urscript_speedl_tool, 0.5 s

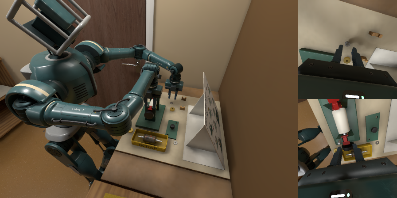R 17 543 626, 0 100 0, 96 0 -27, 34. L 170 645 830, 0 100 0, 96 0 -26, 29. Base. Camera 715, 1 63 78, 100 -2 0

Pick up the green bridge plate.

speedl(in_tool([0.002, 0.159, 0.033, 0.00, 0.00, 0.00]), a=5) # right
rq_move(81) # right
speedl(in_tool([0.000, 0.000, 0.000, 0.00, 0.00, 0.00]), a=5) # left
rq_move(188) # left
set_base([0.000, 0.000, 0.000])
